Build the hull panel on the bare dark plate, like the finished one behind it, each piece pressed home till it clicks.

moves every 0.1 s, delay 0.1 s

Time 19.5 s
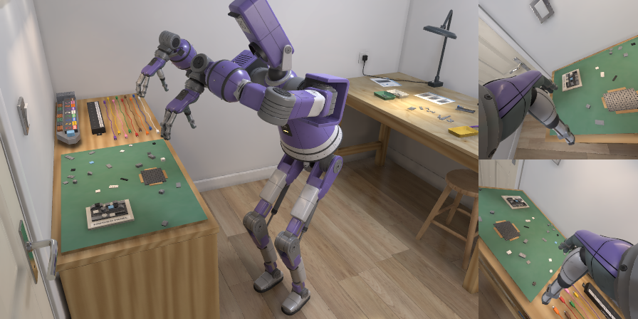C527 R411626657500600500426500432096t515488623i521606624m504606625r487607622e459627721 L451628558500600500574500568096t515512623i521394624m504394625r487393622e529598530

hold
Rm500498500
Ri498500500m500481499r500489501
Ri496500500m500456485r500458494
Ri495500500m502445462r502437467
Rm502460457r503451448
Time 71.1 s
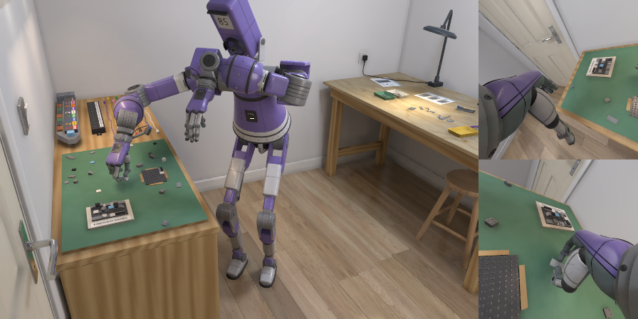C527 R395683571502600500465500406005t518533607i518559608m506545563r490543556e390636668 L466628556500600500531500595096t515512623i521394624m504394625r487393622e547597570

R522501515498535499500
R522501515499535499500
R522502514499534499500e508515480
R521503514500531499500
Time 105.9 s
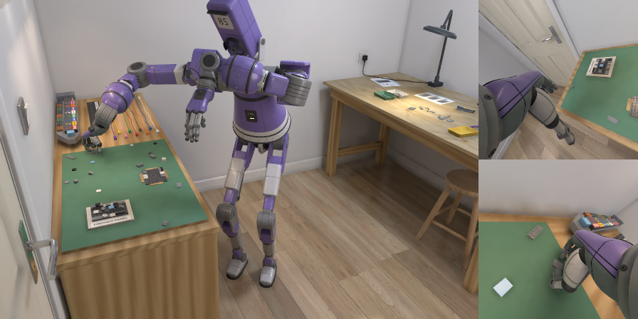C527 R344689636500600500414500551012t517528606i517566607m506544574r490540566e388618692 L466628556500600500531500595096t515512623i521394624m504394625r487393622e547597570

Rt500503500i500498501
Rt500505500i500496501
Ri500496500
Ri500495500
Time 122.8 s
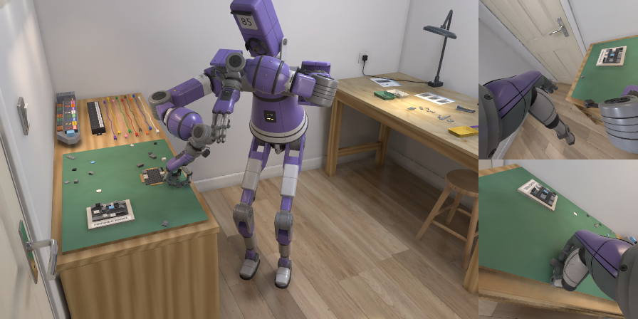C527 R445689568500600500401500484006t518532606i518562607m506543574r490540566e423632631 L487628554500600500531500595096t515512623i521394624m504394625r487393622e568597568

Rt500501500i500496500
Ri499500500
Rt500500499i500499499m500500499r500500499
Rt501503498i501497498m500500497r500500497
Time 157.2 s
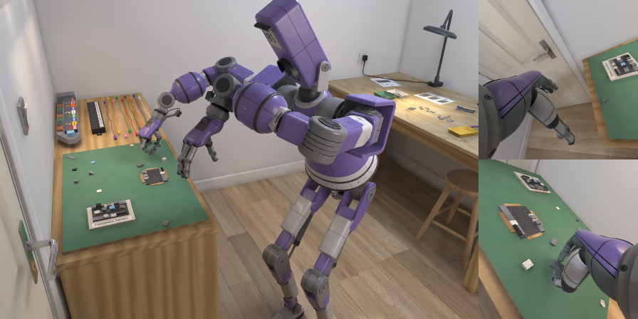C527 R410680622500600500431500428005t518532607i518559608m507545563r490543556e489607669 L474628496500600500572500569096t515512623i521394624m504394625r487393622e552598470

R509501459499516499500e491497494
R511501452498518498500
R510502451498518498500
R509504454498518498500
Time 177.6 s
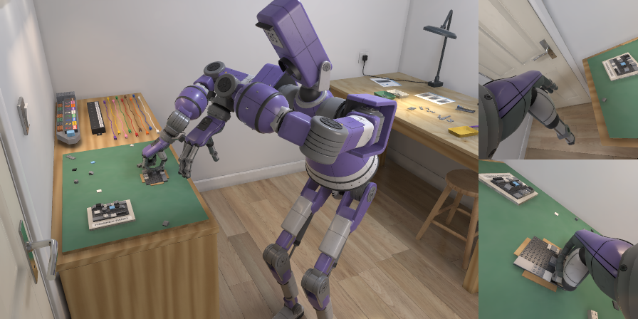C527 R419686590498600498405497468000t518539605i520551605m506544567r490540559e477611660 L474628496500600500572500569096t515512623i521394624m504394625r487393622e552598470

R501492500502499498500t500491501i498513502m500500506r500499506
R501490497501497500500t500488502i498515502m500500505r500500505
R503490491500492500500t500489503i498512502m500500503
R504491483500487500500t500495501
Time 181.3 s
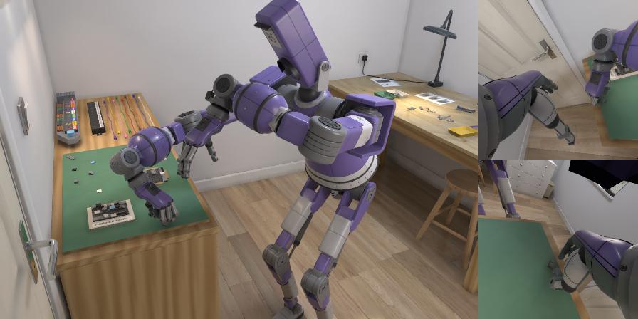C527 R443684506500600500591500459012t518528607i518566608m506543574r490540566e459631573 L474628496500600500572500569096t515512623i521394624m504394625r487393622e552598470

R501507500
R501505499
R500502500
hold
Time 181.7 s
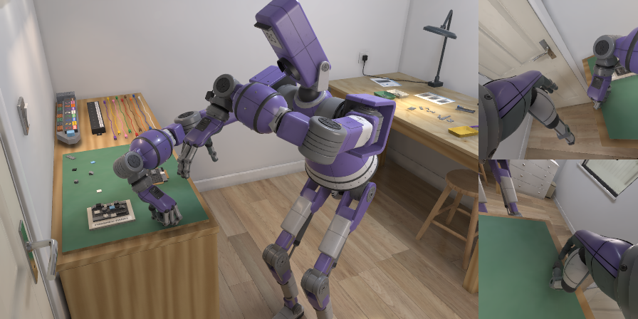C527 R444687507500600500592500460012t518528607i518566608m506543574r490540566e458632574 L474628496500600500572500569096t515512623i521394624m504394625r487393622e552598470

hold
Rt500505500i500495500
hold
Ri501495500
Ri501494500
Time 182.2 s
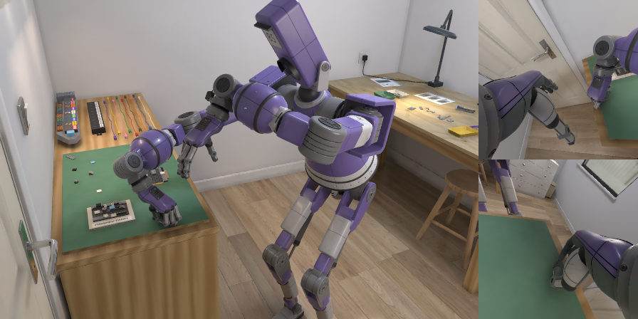C527 R444687507500600500592500460007t518532607i518563608m506543574r490540566e458632574 L474628496500600500572500569096t515512623i521394624m504394625r487393622e552598470

Rt500501500
Rt500498499i500499499
Rt500501498i500498498m500500499r500500499
Rt500502498i500497498m500500497r500500497
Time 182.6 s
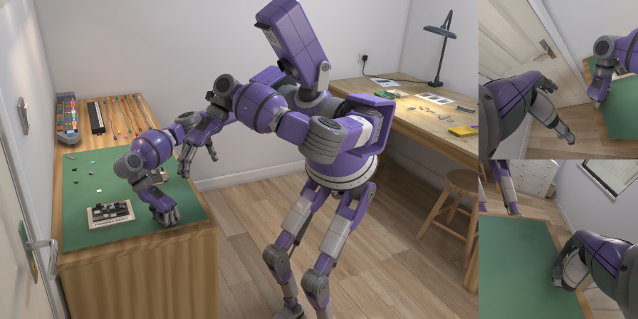C527 R444687507500600500592500460005t518532607i518559609m506543574r490540566e458632574 L474628496500600500572500569096t515512623i521394624m504394625r487393622e552598470

Rt500504498i500495498
Rt500504498i501494498m500500497r500500497
R500498500t500504498m500500497r500500497
R500495500m500500497
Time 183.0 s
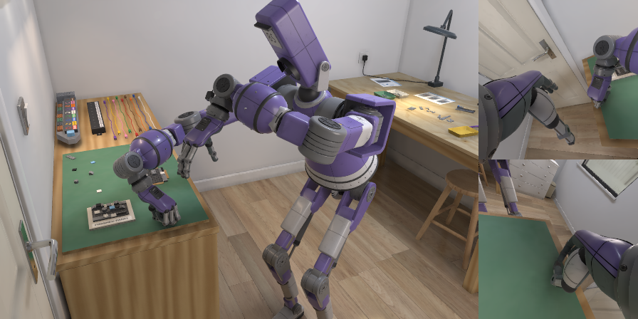C527 R444687507500600500592500460004t518532606i518559608m506544571r490540563e458632574 L474628496500600500572500569096t515512623i521394624m504394625r487393622e552598470

R500489500i501494497m500500497r500500497
R500482500
R500483500m500500497r500501497
R500491500
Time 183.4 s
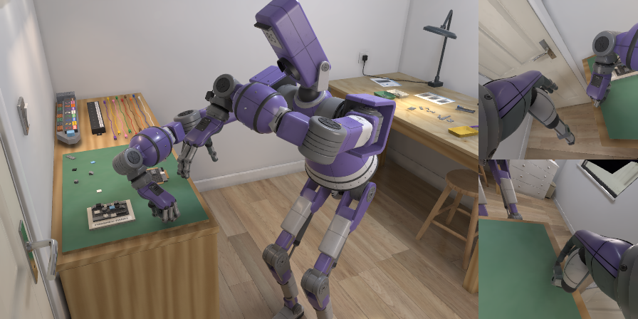C527 R444683507500600500592500460004t518532607i518559608m506544567r490540559e458630575 L474628496500600500572500569096t515512623i521394624m504394625r487393622e552598470

R500498500m500500497r500501498
hold
hold
R499500504500503500500m500501499r500502499
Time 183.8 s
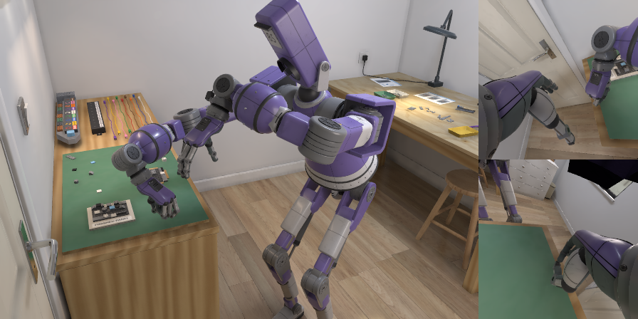C527 R444680507500600500592500460004t518532607i518559608m506544564r490541557e457630575 L474628496500600500572500569096t515512623i521394624m504394625r487393622e552598470

R497500510500508500500
R493501520500515500500
R491501527500521499500
R489500534500526499500e492501559
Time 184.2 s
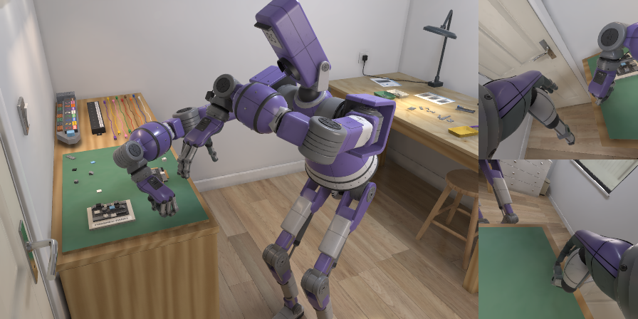C527 R443680511500600500587501450005t518532607i518559608m506545563r490543556e455631583 L474628496500600500572500569096t515512623i521394624m504394625r487393622e552598470

R489500539501530499500e495497564
R488500542501532499500
R487501542500533499500
R487500541500532499500
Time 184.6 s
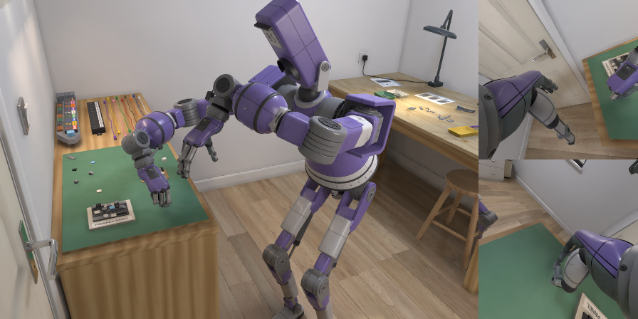C527 R438681526501600501559501420005t518532607i518559608m506545563r490543556e453630608 L474628496500600500572500569096t515512623i521394624m504394625r487393622e552598470

R488500541500531499500
R487500542500533499500
R487501542500533499500
R487501541500532499500
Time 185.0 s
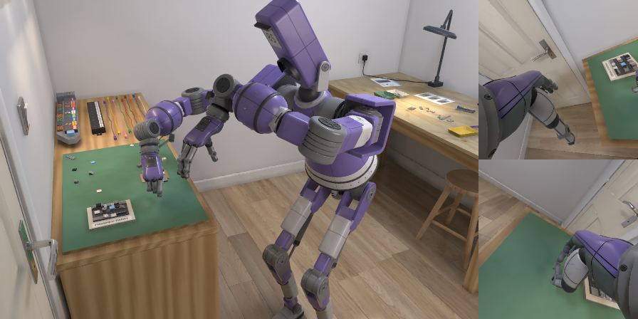C527 R432681543502600501517500401005t518532607i518559608m506545563r490543556e458627632 L474628496500600500572500569096t515512623i521394624m504394625r487393622e552598470

R487500541500532499500
R488500541500532499500
R488501541500532498500
R487501542500533498500
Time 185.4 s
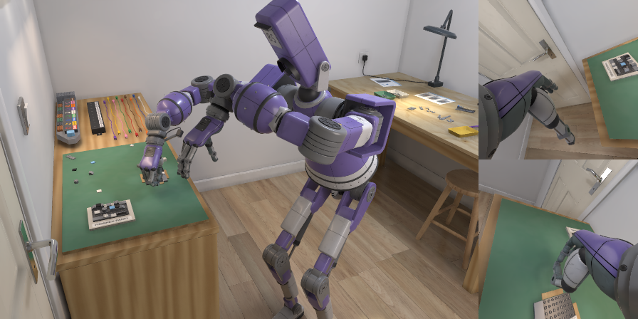C527 R427681560503600499472500404005t518532607i518559608m506545563r490543556e466620648 L474628496500600500572500569096t515512623i521394624m504394625r487393622e552598470

R487501542500533499500
R487500542500533499500
R488500541500532499500
R489502538500530499500e514492513
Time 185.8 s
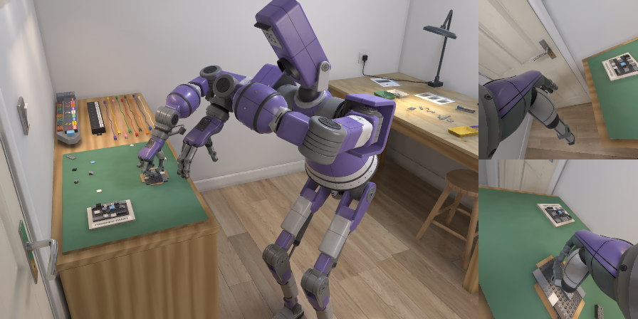C527 R421681578504600497431501428005t518532607i518559608m506545563r490543556e474613658 L474628496500600500572500569096t515512623i521394624m504394625r487393622e552598470

R490504534500527500500
R491504526500521500500
R494506519500516500500
R497506511500509500500
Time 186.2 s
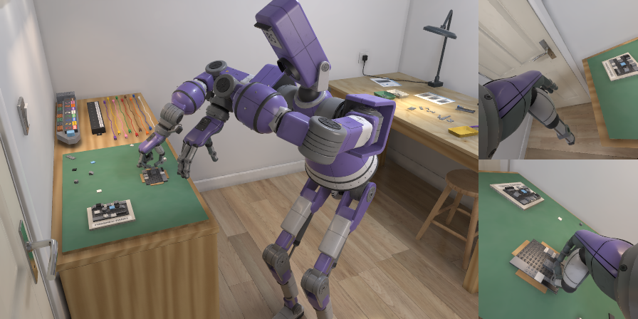C527 R417682592503600496409501458005t518532607i518559608m506545563r490543556e479610662 L474628496500600500572500569096t515512623i521394624m504394625r487393622e552598470

R499506504
hold
R500502499500500500500
R500500500
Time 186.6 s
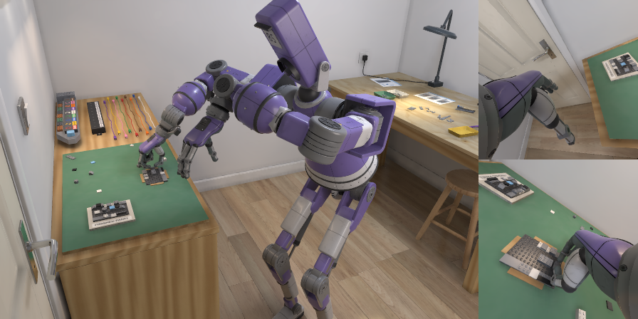C527 R416684595503600496406501466005t518532607i518559608m506545563r490543556e479609662 L474628496500600500572500569096t515512623i521394624m504394625r487393622e552598470

hold
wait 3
R500502499499500499500
R501503498
R501504498
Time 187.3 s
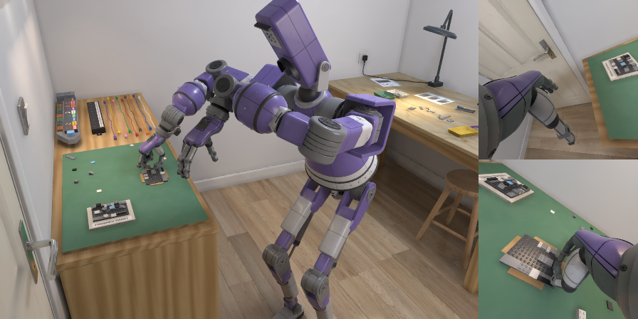C527 R416684594503600495406501466005t518532607i518559608m506545563r490543556e479609662 L474628496500600500572500569096t515512623i521394624m504394625r487393622e552598470

R501503498
hold
R499501499
hold
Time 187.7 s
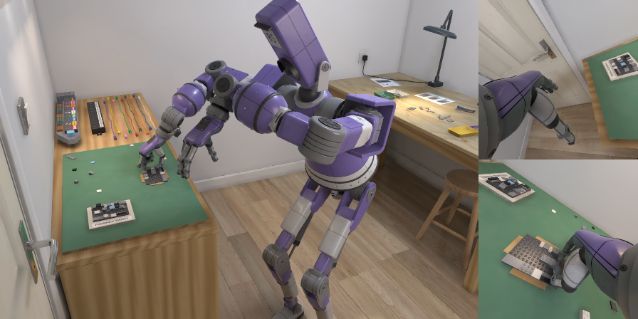C527 R416686594504600495406502466005t518532607i518559608m506545563r490543556e479610662 L474628496500600500572500569096t515512623i521394624m504394625r487393622e552598470

hold
R498500500
hold
R498501499
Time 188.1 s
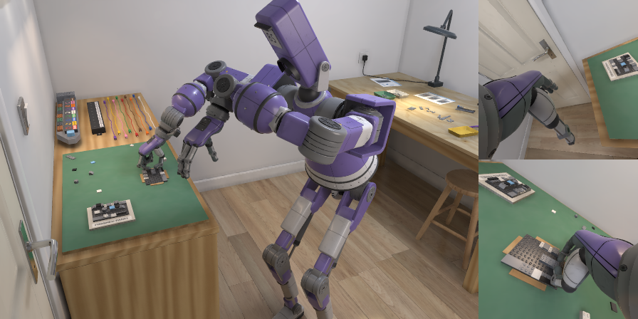C527 R416686593504600495406502466005t518532607i518559608m506545563r490543556e478610662 L474628496500600500572500569096t515512623i521394624m504394625r487393622e552598470

hold
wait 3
R500499501
R501498501
R502499501499501500500
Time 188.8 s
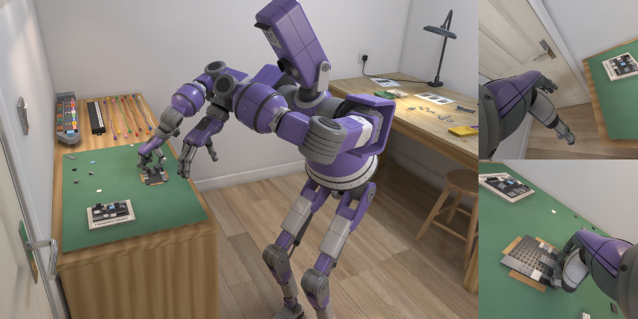C527 R415686593504600495406502466005t518532607i518559608m506545563r490543556e478610662 L474628496500600500572500569096t515512623i521394624m504394625r487393622e552598470

R502500501
R502501501500500500500
R501501500
R500501499
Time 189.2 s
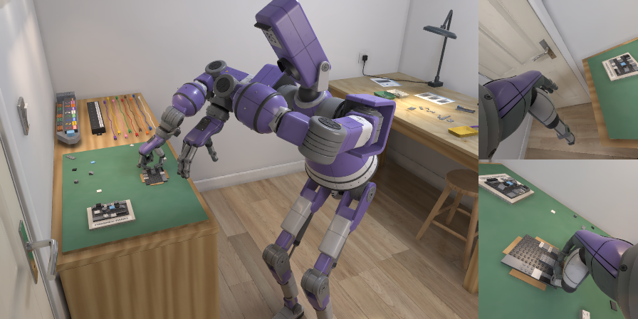C527 R416685594504600494406502466005t518532607i518559608m506545563r490543556e479610662 L474628496500600500572500569096t515512623i521394624m504394625r487393622e552598470

R499501499
hold
R499501499
R498501499
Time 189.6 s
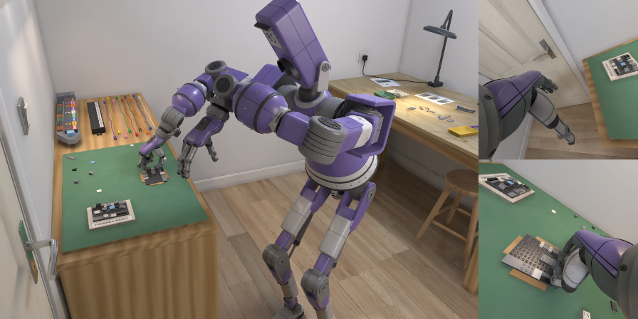C527 R416686593504600494406502466005t518532607i518559608m506545563r490543556e478610662 L474628496500600500572500569096t515512623i521394624m504394625r487393622e552598470

hold
hold
hold
hold
hold
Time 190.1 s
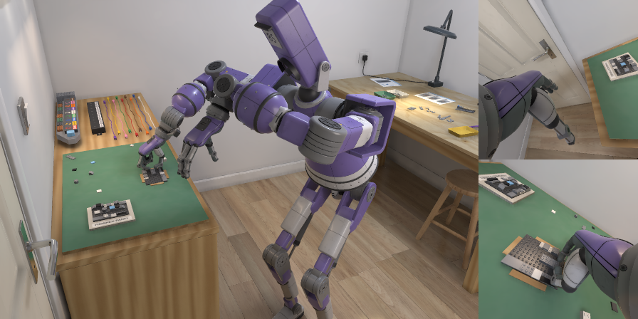C527 R416686593504600494406502466005t517532607i518559608m506545563r490543556e478610662 L474628496500600500572500569096t515512623i521394624m504394625r487393622e552598470

hold
R500502500t500508495i502490494m500500501r500499501
Rt500508496i502491495
Rt500503499i501497499m500500501r500500501
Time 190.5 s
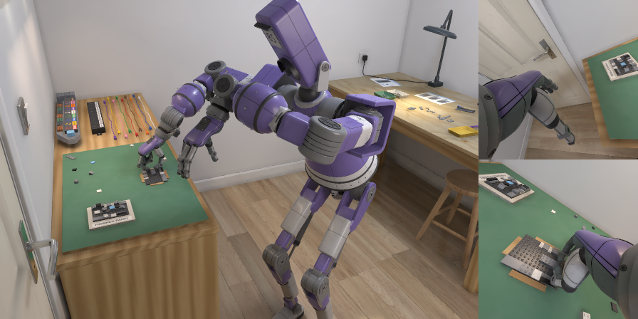C527 R416686593504600494406502466005t518532607i518559608m506545563r490543556e478610662 L474628496500600500572500569096t515512623i521394624m504394625r487393622e552598470

R501501500t500499500i500501500m500500499r500501499
R502498500503500502500t500498500m500500499
R501495499506500504500t499497501i499503500
R500495499505500503500t500499500
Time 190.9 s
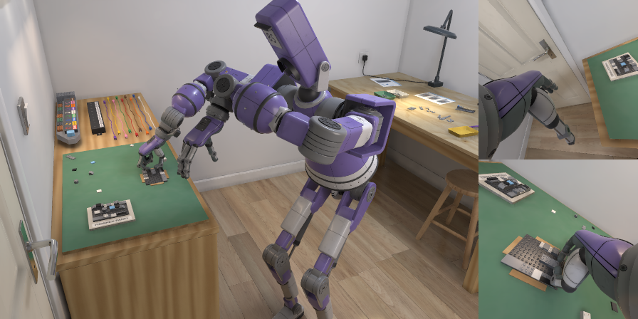C527 R416686593503600496406501466006t518532607i518559608m506545563r490543556e478610662 L474628496500600500572500569096t515512623i521394624m504394625r487393622e552598470

Rt500501500i500503500m500499505r500498504
Rt500501499m500498507r500499505
Rt500503499i500496499m500499510r500497510
Rt500506500i500495500
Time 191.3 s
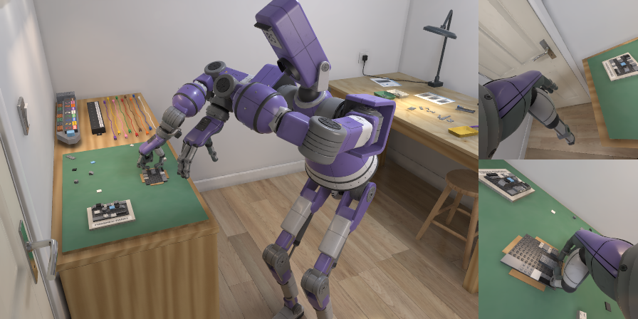C527 R416684593500600500406500466007t518531607i518563608m506543567r490542559e478610661 L474628496500600500572500569096t515512623i521394624m504394625r487393622e552598470

Rt500505500i501495500
Ri501495500r500500501
Ri501495500
Rt500501500i500495500
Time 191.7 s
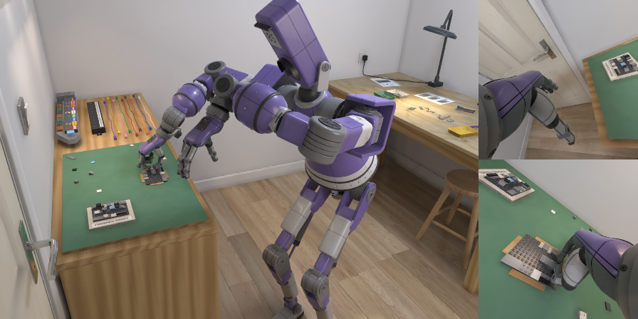C527 R416684593500600500406500466000t518536607i519557608m506543574r490540566e478610661 L474628496500600500572500569096t515512623i521394624m504394625r487393622e552598470

Rt500502500i500496500
Rt500503500
R501500500t500504500
R503501502t500505500
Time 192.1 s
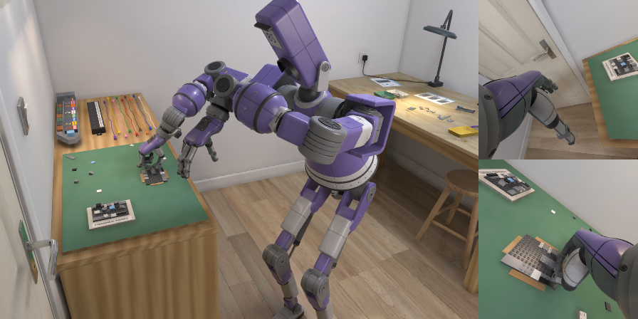C527 R416684593500600500406500466000t518538607i519552608m507543574r490540566e478610661 L474628496500600500572500569096t515512623i521394624m504394625r487393622e552598470

R505503505t500501499i500498499
R505508504t501502498i501497498m500500498r500501498
R503514502m500500497r500500497
R502519501t500502499m500500497r500500497
